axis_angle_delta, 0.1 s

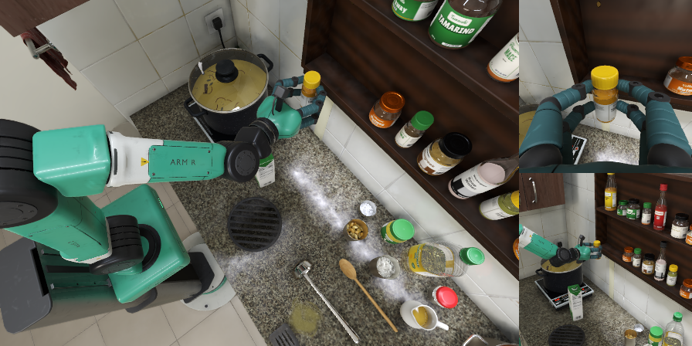R 632 2 423, 93 30 -22, 31 -95 0, 28, tips 19 -22 146, 18 22 146, -18 23 146, -18 -23 146. Camera 360 -277 897, 15 34 -93, 84 -54 -7

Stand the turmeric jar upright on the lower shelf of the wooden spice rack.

position: 1.0 0.6 2.7; rotation: 0.00 0.00 -1.00 3.0; gripper: 1.3; thumb: 0.0 1.6 -0.6; index: 0.0 -2.2 -0.8; middle: 0.0 -2.4 -0.9; ring: 0.0 2.4 -0.9
